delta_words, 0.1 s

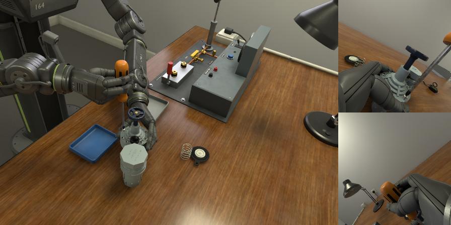R -54 319 459, 81 10 57, 58 -4 -81, 10, tips 13 26 104, 21 51 105, 5 48 104, -9 35 47, -18 35 43. L -34 496 429, -39 31 -87, -91 1 42, 71, tips 12 1 104, 18 -87 105, 3 -78 107, -11 -77 103, -23 -77 90. Camera 566, 8 67 74, 99 -12 0

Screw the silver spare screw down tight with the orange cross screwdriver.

R right 2 down 2 near 6 tipaway 1 cw 15 close 10t501524491i496487495m500493497r500500500l500500500 L right 2 down 1 away 1 tipaway 0 close 15t501480501i499508502m500514498r501501500
